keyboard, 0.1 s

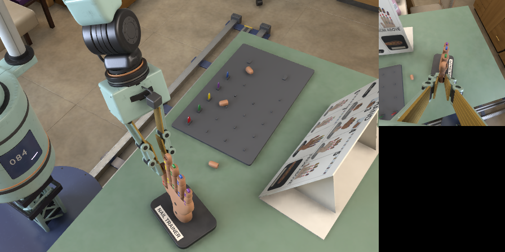R -103 799 537, 21 94 -27, -82 1 -58, 19. Base. Camera 968, -4 78 63, 100 5 0

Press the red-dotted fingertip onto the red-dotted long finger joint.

> d1 x9
